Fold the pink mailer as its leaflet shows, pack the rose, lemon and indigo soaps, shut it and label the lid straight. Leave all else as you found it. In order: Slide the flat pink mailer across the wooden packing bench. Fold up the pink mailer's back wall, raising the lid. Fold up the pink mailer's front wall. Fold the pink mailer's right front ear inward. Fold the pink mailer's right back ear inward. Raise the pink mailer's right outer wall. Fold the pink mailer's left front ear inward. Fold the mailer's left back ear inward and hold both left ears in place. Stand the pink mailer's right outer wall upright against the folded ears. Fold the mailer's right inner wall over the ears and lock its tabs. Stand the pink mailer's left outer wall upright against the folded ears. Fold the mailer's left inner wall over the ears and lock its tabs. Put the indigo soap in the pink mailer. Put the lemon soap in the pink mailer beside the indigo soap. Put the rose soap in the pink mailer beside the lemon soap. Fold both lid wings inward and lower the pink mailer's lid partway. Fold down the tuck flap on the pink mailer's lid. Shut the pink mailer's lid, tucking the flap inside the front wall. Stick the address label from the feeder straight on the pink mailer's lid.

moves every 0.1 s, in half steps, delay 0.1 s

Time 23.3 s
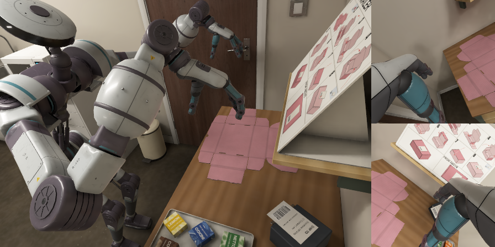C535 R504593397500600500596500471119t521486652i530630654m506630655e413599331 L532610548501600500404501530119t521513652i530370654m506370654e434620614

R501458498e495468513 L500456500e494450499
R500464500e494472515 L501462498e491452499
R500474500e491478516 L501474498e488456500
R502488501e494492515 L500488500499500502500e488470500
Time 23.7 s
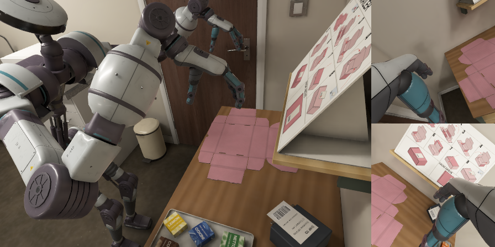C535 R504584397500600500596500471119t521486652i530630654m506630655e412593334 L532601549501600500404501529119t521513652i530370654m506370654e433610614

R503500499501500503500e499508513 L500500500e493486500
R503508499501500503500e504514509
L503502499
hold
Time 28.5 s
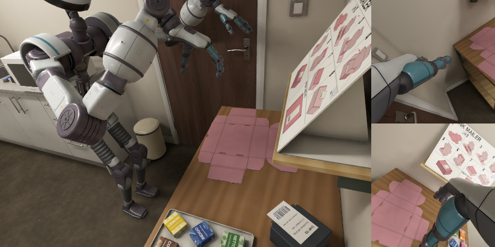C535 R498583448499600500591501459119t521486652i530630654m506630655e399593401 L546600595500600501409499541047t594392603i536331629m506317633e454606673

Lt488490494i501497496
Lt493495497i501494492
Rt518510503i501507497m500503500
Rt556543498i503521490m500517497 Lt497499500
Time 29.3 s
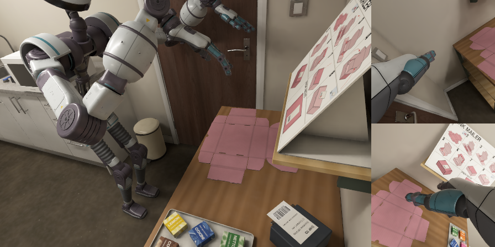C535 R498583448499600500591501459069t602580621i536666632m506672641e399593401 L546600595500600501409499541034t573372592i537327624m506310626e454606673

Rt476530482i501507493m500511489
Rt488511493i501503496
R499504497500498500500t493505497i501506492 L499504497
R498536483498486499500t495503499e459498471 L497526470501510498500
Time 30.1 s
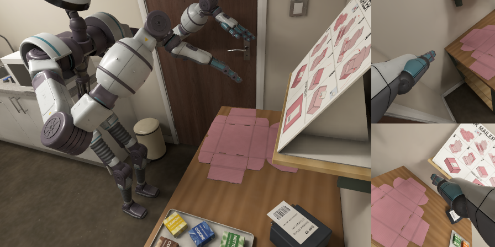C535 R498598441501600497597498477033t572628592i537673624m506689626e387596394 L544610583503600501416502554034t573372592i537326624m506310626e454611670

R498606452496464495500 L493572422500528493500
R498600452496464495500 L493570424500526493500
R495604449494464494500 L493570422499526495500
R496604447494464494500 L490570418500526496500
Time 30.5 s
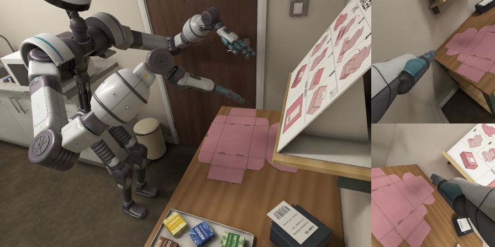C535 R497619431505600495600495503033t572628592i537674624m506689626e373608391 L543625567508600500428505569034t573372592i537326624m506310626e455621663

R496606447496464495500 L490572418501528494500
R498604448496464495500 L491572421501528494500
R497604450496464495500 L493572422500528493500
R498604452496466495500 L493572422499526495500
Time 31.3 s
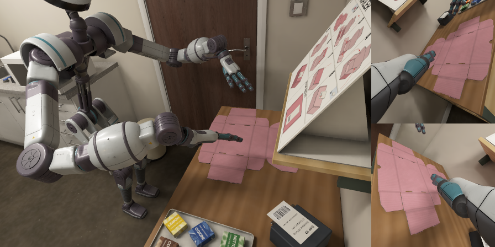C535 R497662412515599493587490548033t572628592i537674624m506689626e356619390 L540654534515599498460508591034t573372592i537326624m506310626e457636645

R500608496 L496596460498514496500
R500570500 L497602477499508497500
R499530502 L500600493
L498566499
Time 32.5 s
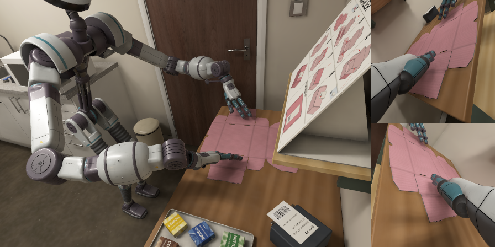C535 R497686411516599494585489551033t572628592i537674624m506689626e355629395 L539686527517598495468510594034t573372592i537326624m506310626e451647638

R500524500 L500522500
R494524503 L495522501
R467516517500502500500i501503495e467498492 L475516511500502500500i501497495
R436512530499504502500i502503496e438492482 L454512524502504501500i502497495
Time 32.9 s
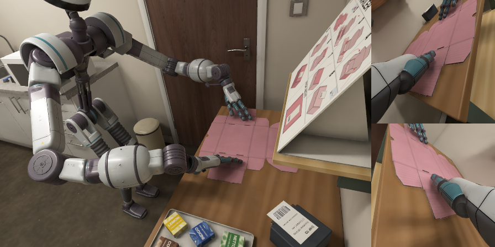C535 R496690411517598494586488550034t572628592i535676622m506689626e355631397 L539690527517598494468511594035t573372592i535324622m506310626e450649638

R417508539498504503500i504502497e422488479 L440508532502506501500m500499498
R410506542498504503500i504501497 L436506534504508500500i504499497
R412504543498504503500i505501497 L437504533504508500500i504499497m500501500
R416506541498504503500i505501497m500499502 L441504530503508502500i504499496m500501502
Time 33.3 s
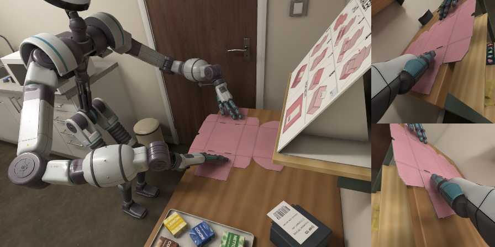C535 R480690419517598493588488547035t572628592i536677620m506690625e340629393 L527690533518598493472512595036t573372592i536323620m506309624e443649647

R416506541500504504500i504501496 L441506530503508502500i504499496
R419504539500504504500i504500496 L443504529i503502499
R447502527i503498499 L461502519503504502500i502501498m501500499
R477502512i502502495m501499502 Li501501500m501500500
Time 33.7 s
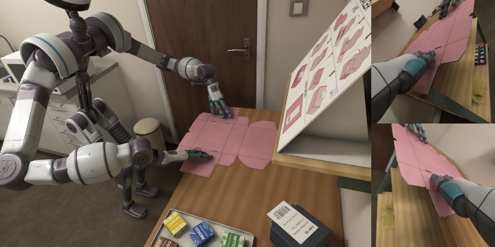C535 R464690427517598493589488543036t572628592i540678617m505691624e325626391 L515691539517598493475512596037t573372592i539322617m505308624e437646658

Ri499501500 L499502502i500502502
Ri497501501m502498502 Li498501503m501503503
R502498504i497500502m502496504 L500496500i497500503m501502501
R508478526499500502500i498498504m502497503 L500464500i497500503m501502501
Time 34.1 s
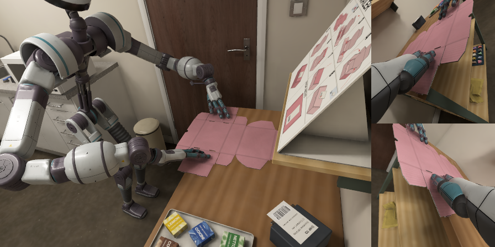C535 R463690427517598493589488544037t572628592i539679616m506691624e322625391 L515690539516598493476511596036t573372592i539323617m506309624e436645659

R518458552497502501500m502498502 L507434500m501503503
R530464580498502499500m501500500 L543440498496506502500m500501502
R537486598499504497500m499501499 L580476498493510508500e544494461
R541502608500504496500 L603498498490514508500m499499500
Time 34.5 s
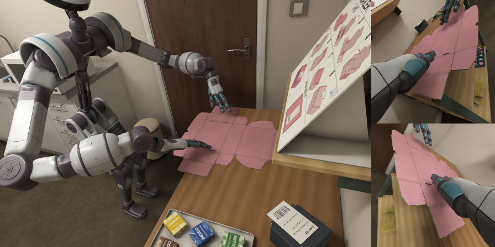C535 R467684439517598492590488542034t572628592i538677619m508689627e327629392 L519681539515598491478512597035t573372592i537323620m507311626e440642659

R544500611499502495500 L608500494490514508500
R540500609499502495500 L605498495490512508500
R537504607500502493500e556562554 L603498495490512508500
R533522594500504493500e546558555 L603498495490512506500
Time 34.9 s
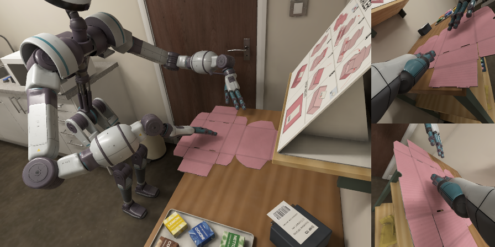C535 R476684461520598491590485540035t572628592i538677620m507689626e339642402 L541680538507598484487517598036t573372592i537323620m506310626e451642646

R527542576500502493500 L601504494490512506500
R519556543494500487500 L590524488485512505500
R511560513490500478500 L575550484482512503500i501500500
R504542498491500476500 L550578478481508501500
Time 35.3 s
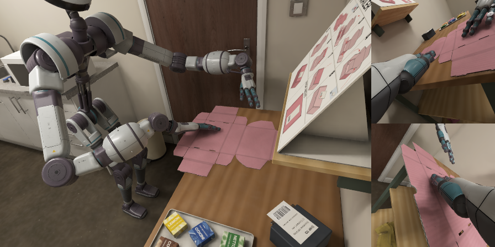C535 R481692474527596488590480539035t572628592i537678618m506690626e345653413 L561683536501596473495527596036t573372592i537323620m506310626e463639628

R501528494491500481500 L529586478482506499500
R504520493487500483500t502498502i502497504 L513564487488502497500
R506520494486500485500t503498502i502496505 L505528496
R504518493486500485500t503497503i502495506
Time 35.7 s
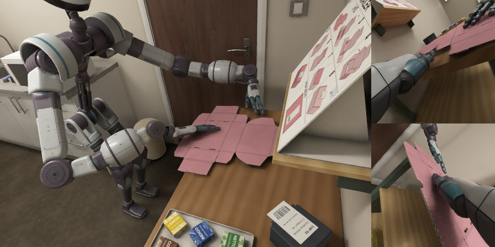C535 R483696474543589484585466540035t571630590i537680616m506690625e337659418 L567696532500592462498538592036t573372592i538323620m506310626e467641611

R504518493485500486500
R506518494485500486500i502495506
R507518492485500486500t504497503i502494507 L503502499
R507518492483500485500
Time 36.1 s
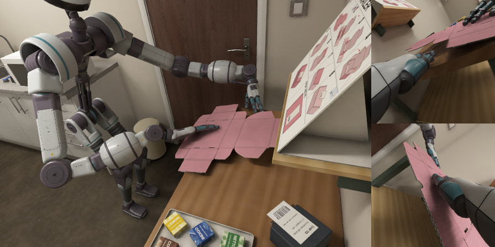C535 R484696473554582480580458542035t571629591i537679617m506690626e332664423 L566696532501593463498537593036t573372592i538323620m506310626e467641612

R507518492485502486500t504496503i502494507
R504518493488502493500t504496503i502493507
Rt505496503
Rt505497503i503493508
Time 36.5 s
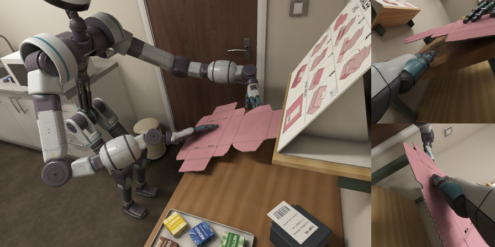C535 R486696473562575476576451544036t571628592i537679618m506690626e327668430 L566696532501593463498537593036t573372592i538323620m506310626e467641612

Rt506497503i503493508
Rt504497502
Rt505496503i503492508
R500516493t506495503 L503502499
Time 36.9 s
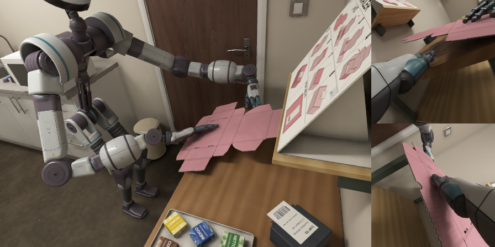C535 R486696473562575476576451543035t571629592i538678618m506690626e327669430 L567696532501593463498537593036t573372592i538323620m506310626e467641612

Rt508495502i502493508
Rt506497502
Rt503498502i502492509
Rt504497502
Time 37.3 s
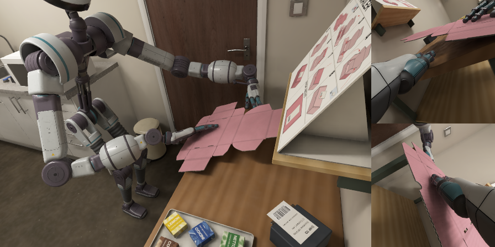C535 R486696473562574476575451543035t572628592i538678618m506690626e327669430 L567696532501593463498537593036t573372592i538323620m506310626e467641612

Rt505496502
L498502483500502500500
Rt504497502i502491509 L489500456500508500500
Rt505497502 L480500431500514500500
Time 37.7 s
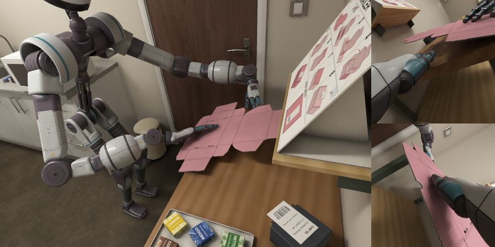C535 R486696473562574476575451544036t572628592i538678619m506690626e327669430 L566696530500593462499538593036t573372592i538323620m506310626e467641611

Rt503498502 L475500420500514500500
Rt506497502 L474502418502514501500
Rt505497502 L471502418502516501500
R499516495493502512500t505497502i501492508 L474500418500516500500
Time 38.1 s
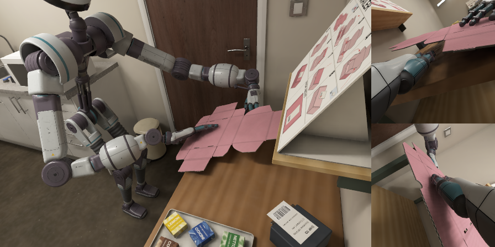C535 R486696473562574476575451544035t572628592i538677619m506690626e327669430 L561696515496593463509537592036t573372592i538323620m506310626e468641602

R496512495498502522500t506497502 L475500420500514500500
R493510496502500529500t505497502 L479502437499512502500
R492510498504500533500t506497502i502492509 L491500467
R490510497506500534500 Lt500499499
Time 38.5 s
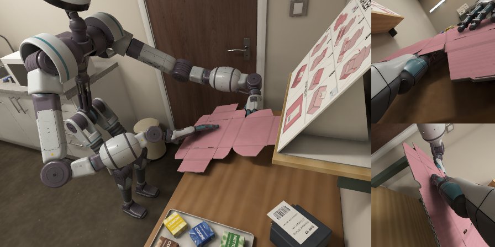C535 R485696473554581480580457542035t573628592i538677619m506690626e330665425 L556696500493593463517537591036t573372592i538323620m506310626e470639590

R489508498505500535500
R491506499505500535500 L499498495503500499500e502494504
R491506499507500536500t500500499 L497498482506504497500t501500500i499499499e506490497
R491506499506500538500t498502499i503490511 L495494474509506496500
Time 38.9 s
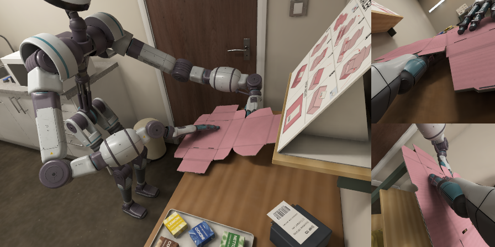C535 R482694474540591487586468540040t577625593i537679618m505691624e337659417 L555696500493593464518536591035t573372591i538323620m506310626e470639590

R492508498506500538500t495503499i503490510 L492496470511506497500t498500500
R494508499506500541500m502496504 L493490468513506498500i500499498
R494510499506500541500m502495505 L493492468513506498500t495498500
R494512499504498537500t500500499i503489511m502494507e555474486 L491486476514506496500t490496500
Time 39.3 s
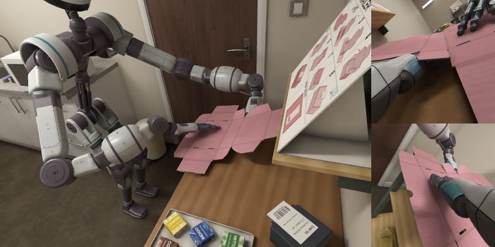C535 R480692475524597495590479538038t573627592i537678619m505693621e343654413 L554695494493596472523529593037t576374591i537323619m506310626e472636586

Rm502496505e543482490 L491474492516506496500t496499500i501500500
Rt499500500m503493509 L486462504516506496500
L483460513517506494500i500501501
Ri501490510m502491511 L478464515517506494500t503501500
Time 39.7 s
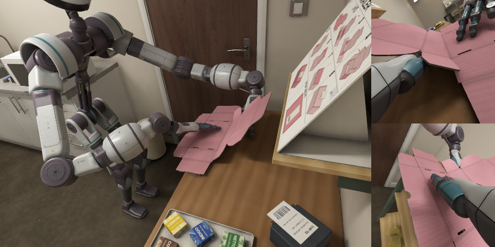C535 R480691475519598499591483537038t573627592i538677619m506694620e346651411 L551690494494598481528520594035t569372592i538322618m506310626e474634586

Rm502492509 L475468515517506494500t506501499
Rm501491510 L473474519518508497500
R498522496493500519500m500492509 L470480519518508497500t504501499
R498522496492500514500i499491509 L472486521515506495500t504500499
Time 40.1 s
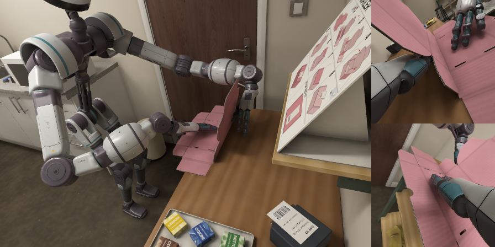C535 R479691476518598499591484538035t572628592i539676620m507690624e347651411 L546684498498600494533507594035t570372592i537323619m506310626e474634593

R500526496487502506500 L472494516509506496500
R501528494486502501500m500493508 L475502515
R501528494485502498500i498492509 L477508512
R502528492486502496500 L477514512500502500500t508502499
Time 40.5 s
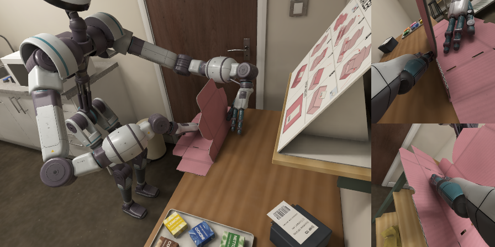C535 R480692475524597496590480539034t572628592i539676621m507689627e345652411 L540683501500600500535500594033t567370592i537323619m506310626e474634598

R504528493484502495500i498493508m499494506 L478516510t509503499
R504526493487502499500m499496505 L483514509t510503499
Ri498493507m499497504
Ri499493507m500497503 Lt508503500
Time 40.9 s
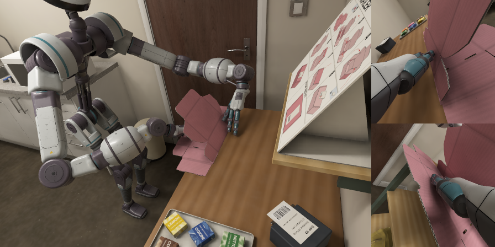C535 R481694475533594491587473540034t572628592i537677620m506687629e341655413 L536685503500600500535500594034t572371591i537323619m506310626e471637602

Rm500495505 Lt506503501
Ri500493507m500495504
Rm501497502 L496510502t506503501
L490518506t506503501
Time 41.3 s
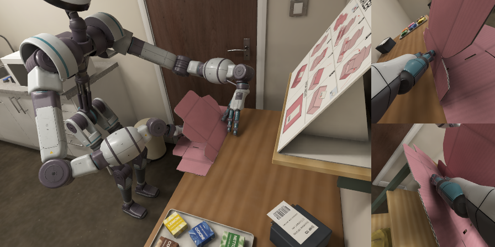C535 R481694475534594491587473540033t572628592i537677620m506686629e340655414 L536685503499600500535500594035t573372591i537323619m506310626e471637602

Ri500494507m501500500 L489522507t506504501
Rm501499501 L491518504t507504502
R501516494494504510500m501500500 L495514501t507505503
Rm501500500 Lt507504503
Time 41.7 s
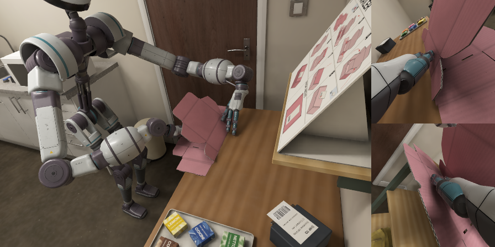C535 R481694475533594491588473540034t572628592i537677619m506687628e340655414 L535686504498600499534502594034t570370590i537323619m506310626e470638604

Rt499501500i500493507 Lt509505503
Lt508505503
Rt500501500m500501500 Lt510506503
Rt501500500 Lt511506503
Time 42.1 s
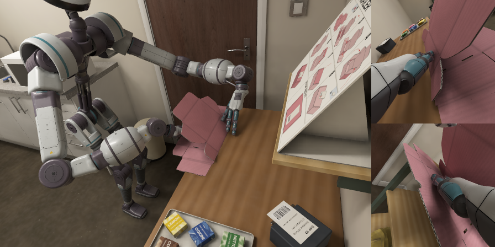C535 R481694475534594490588473540034t572628592i537678619m506688627e340655414 L534686504497600499534502594034t569371591i537323619m506310626e470638604

Rt499500500m500501499 Lt510506503
Ri500493508m500501498 Lt511506503
Rt501500500 Lt512507502
Rt501500500m500500499 Lt510506502i500501501
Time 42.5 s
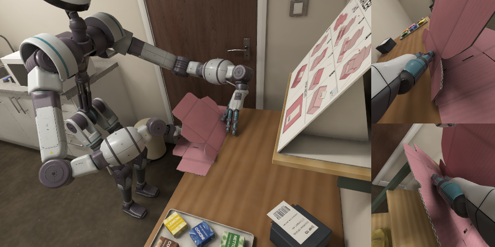C535 R481694475534594490588473540035t571628592i537678619m506690626e340655414 L534686503497600499534502594034t570371592i537323619m506310626e470638603

Lt511506502i500500501
Ri500492509 Lt510506502i500501501
Rt502499500 Lt510506502i501500500
Rt503499500 Lt512507502i500500499
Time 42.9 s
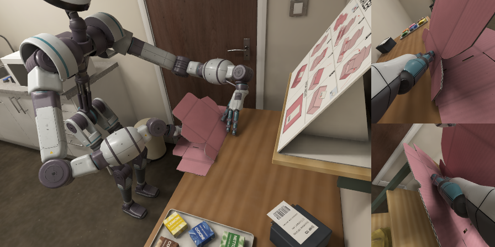C535 R481694475534594490588473540035t572628592i538678619m506689625e340655414 L534686504497600499534502594034t570371591i537324620m506310626e470638603

Rt501499500 Lt511506503i500499499
Ri500492508
Lt511506503
Rt497501501 Lt512507503
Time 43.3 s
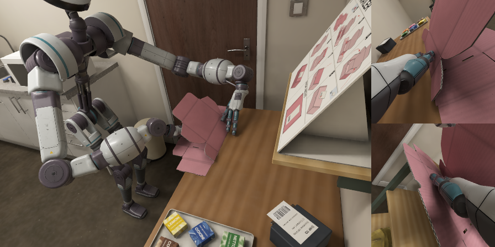C535 R481694475534594490588473540036t575627591i538677619m506689625e340655414 L534686503497600499534502594035t571371592i538323619m506310626e470638604

Lt513507503
Rt499500501
Lt513508503
Rt499499500
Rt498500500 Lt514508502
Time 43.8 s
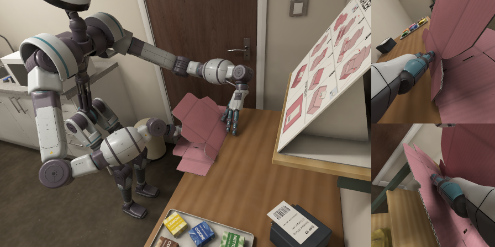C535 R481694475534594490588473540035t574628592i538677619m506689625e340655414 L535686503497600499533502594035t571372592i538323619m506310626e470638603

Lt513507502
Lt512506502
Rt500501500
hold
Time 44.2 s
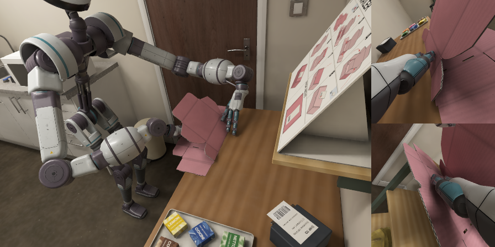C535 R481694475534594490588473540035t572628592i538677619m506689625e340655414 L535686503497600499533502594035t572372592i538323619m506310626e470638603

Lt513507502
hold
Rt501499500
Ri500492509
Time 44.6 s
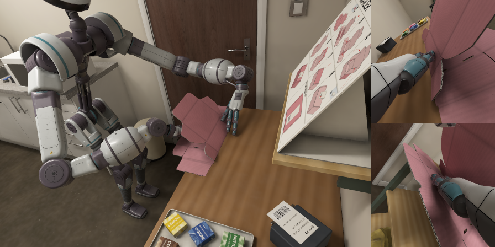C535 R481694475534594490588473540035t573628592i538677619m506689625e340655414 L535686503497600499533502594035t572372592i538323619m506310626e470638603

Rt499500500 L505508499t514508501
L518496492
Rt500501500 L531488486
L540486484t508504501
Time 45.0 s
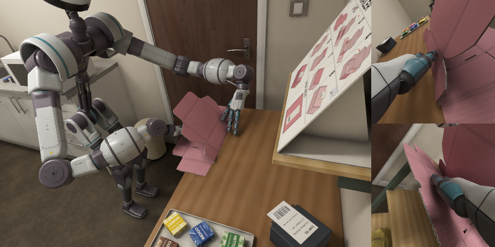C535 R481694475534594490588473540035t572628592i538678619m506689625e340655414 L537685502498600500534501594039t579376592i538323619m506310626e471637602

R501512494496502514500 L542496480497502498500t502501501e518474466
R500510496498502522500t501500500 L543506479489498503500t496498501
R500508496503502527500t500500501i501491509 L541520478484494504500
R498510496503502530500 L538530478481492505500
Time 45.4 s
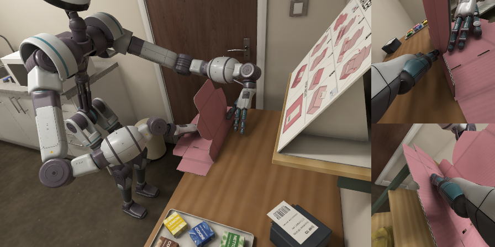C535 R481693475529595492589476540035t574628591i537678619m506689625e342654413 L545683498497600495534506594040t582377593i538323619m506310626e475633595

R497510498503502530500m500499501 L533536480481492505500t496498500
R495510497503502530500t499500500m500499502 L528538479481492505500t494496499
R497512498503502527500 L521534484485494503500t494496499
Ri500491510 L511522493493496500500t495497499
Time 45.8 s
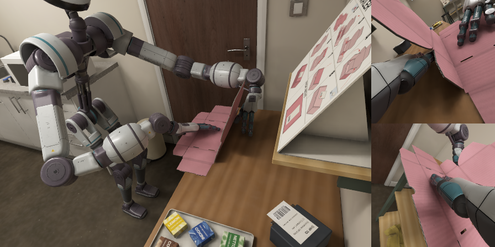C535 R479692475518598498591484539036t572628592i538678619m506691623e346652411 L551690494494598481528520594037t576374592i538323619m506310626e474633587

Rm500497504
R498520496m500496505 Lt500500499
L502502501500500500500t501500500
R498506496 L512498519t499500500
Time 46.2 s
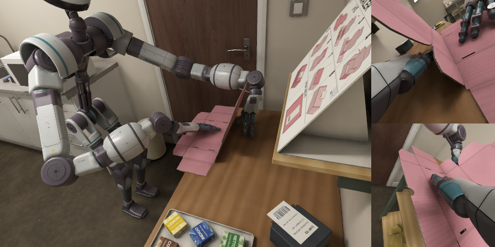C535 R479691476517599499591485538037t572628592i538678619m506692623e347651411 L552691493494598480527521594035t573372591i538323619m506310626e474634586

R498480496i499491509 L529490554503498499500
R479462492i499491509m500496505 L542480583
R441458482498498511500m500497503 L542476594504496500500
R409464474502496508500i500503497m500500499e433452449 L539474592505496499500
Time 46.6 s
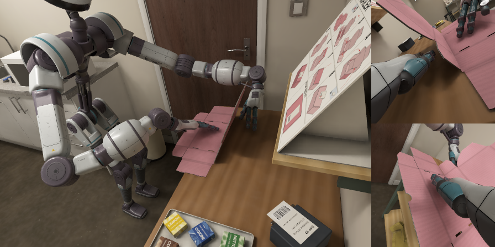C535 R476686475513599497592489538031t572628592i537669628m506688628e349649409 L558689505495598481526520595035t572372592i538323619m506310626e475632591

R395466469504496505500i500507493m500502498e414444445 L539474592
R396466471507496504500i500508492m500502497 L541474589505498499500
R400470474507496504500m500501499 L541480592
R401470475507496504500 L532478591505498499500
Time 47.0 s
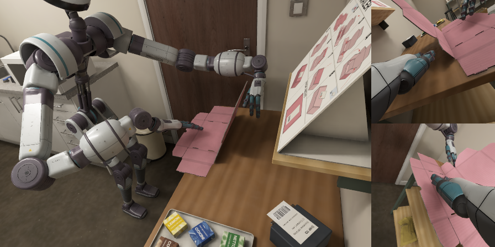C535 R456679469511599501591490541035t572628592i537676621m506689626e332639399 L566683524496599484524517596035t572372592i538323619m506310626e478627599

R400468474508496502500 L515472590505498499500e501486566
R418474477 L479466578506500497500e485504589
R455486490 L444462560505502499500e467522604
L421460544505504499500
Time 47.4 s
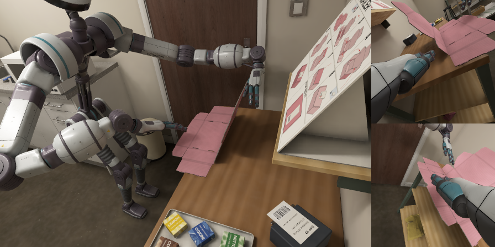C535 R438673465510599505590489542035t572628592i537677620m506689626e313624391 L566676541498599487524513596035t572372592i537323619m506310626e478625611

L414466540504504500500
L413462537504504500500
L410460538503504502500
L409460537503504502500
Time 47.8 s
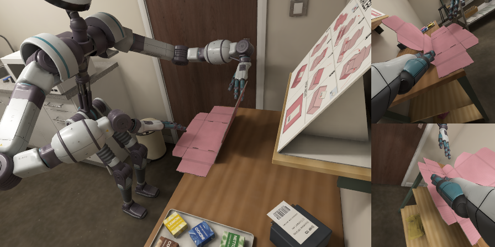C535 R438673465509599505590489542035t572628592i537677620m506689626e312623390 L549669549499600491527509596035t572372592i537323619m506310626e468629633

R498500499 L410460538503504502500
L430470528502504501500
L463486515
hold
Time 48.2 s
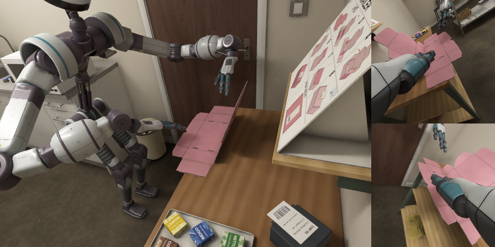C535 R438673465510599505590489542035t572628592i537677620m506689626e312623390 L532661556500600493529506595035t572372592i537323619m506310626e460629649

hold
hold
hold
hold
